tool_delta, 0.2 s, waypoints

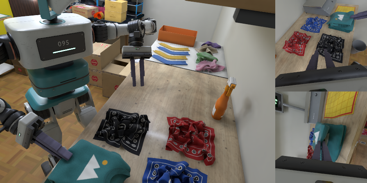R -182 514 336, 85 44 -30, -42 90 13, 7. L 40 432 664, 12 77 -63, -98 0 -18, 24. Base. Camera 1466, 5 58 81, 100 -9 0

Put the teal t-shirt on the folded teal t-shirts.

R500505500502500500501 L500500500 B500500500
